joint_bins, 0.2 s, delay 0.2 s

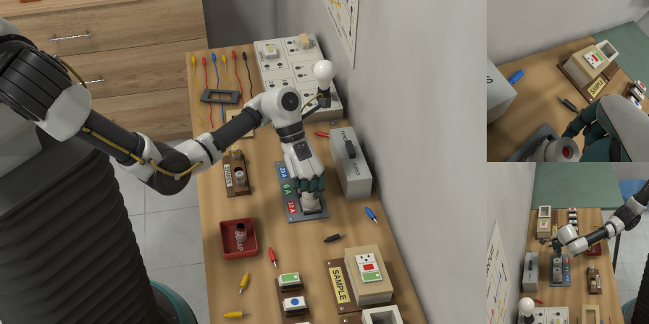R joints 25 14 68 -24 -103 103, 443 -448 61, 0 -1 -100, -40 -92 1, 15, tips 11 26 124, 18 68 125, 7 45 63, -10 43 56, -22 42 50. Torso joints 423. Base. Camera -320 -1013 1093, 50 51 -70, 66 -74 -7

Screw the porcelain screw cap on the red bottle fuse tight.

128 128 128 128 128 128 56 126 120 129 128 135 129 128 128 128 128 128 128 128 128 128 128 128 128 128
